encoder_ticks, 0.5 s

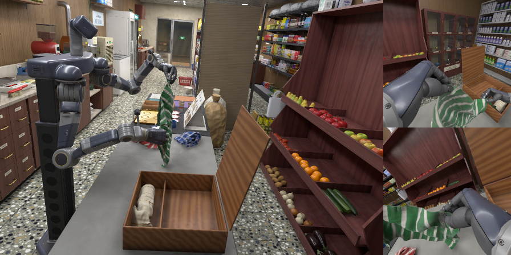R joints 79 19 -73 110 66 -53 31, 502 -121 247, 21 90 -38, 98 -21 6, 0, tips 15 38 125, 25 49 125, 3 47 125, -12 47 122, -28 49 109. L joints 57 76 -45 101 96 -68 33, 501 141 484, 7 -72 -69, -92 22 -33, 0, tips 13 -43 125, 21 -52 126, 4 -51 127, -13 -47 122, -28 -49 109. Torso joints 630. Base. Camera 595 -1397 745, 4 94 -33, 100 -1 8
2944,2261,1223,3298,2794,1440,2398,0,15,38,125,25,49,125,3,47,125,-12,47,122,-28,49,109,2693,2908,1536,3199,3136,1275,2422,0,13,-43,125,21,-52,126,4,-51,127,-13,-47,122,-28,-49,109,630,0,0,2048

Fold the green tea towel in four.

2923,2409,1271,3285,2873,1347,2352,0,17,62,116,20,36,120,5,41,122,-12,46,122,-28,49,109,2745,2831,1484,3258,3089,1284,2392,0,17,-68,116,20,-38,121,5,-41,122,-13,-47,122,-28,-49,109,631,0,0,2048
